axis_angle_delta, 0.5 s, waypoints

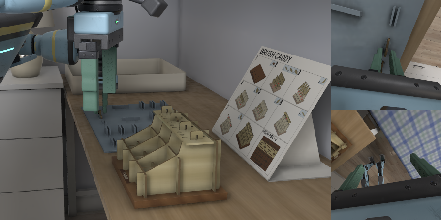R 462 -276 1041, 0 1 -100, 1 -100 -1, 110. L 245 604 791, 0 0 -100, -93 -37 0, 18. Base. Camera 637 -994 1200, -10 96 -24, 99 11 2

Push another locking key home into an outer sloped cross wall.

right position: 0.0 0.0 0.0
left position: 0.0 0.0 -0.3; rotation: 0.52 -0.82 0.24 0.1; gripper: 0.0
base: 0.0 0.0 0.0
